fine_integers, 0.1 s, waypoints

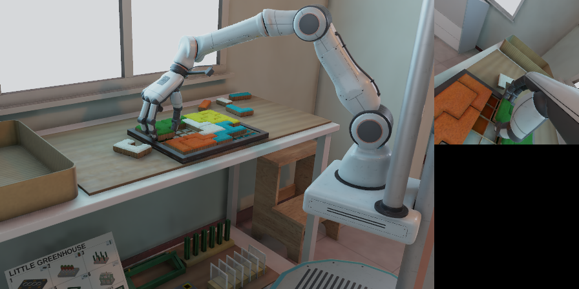R 681 222 56, 0 0 -100, 29 96 0, 63, tips 22 23 177, 34 108 178, 9 107 178, -15 61 80, -31 60 73. Base. Camera -189 1336 570, 47 -80 -37, -85 -52 4
68148,22235,5581,4535,31054,34,6311,2186,2302,17655,3351,10751,17812,888,10735,17753,-1472,6082,7955,-3136,5984,7266,0,0,0

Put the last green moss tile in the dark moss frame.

68185,22091,5062,4430,31037,-79,4900,2316,4320,17355,3257,9717,17678,909,9713,17573,-1507,6133,7916,-3026,5880,7321,-24,-53,-2
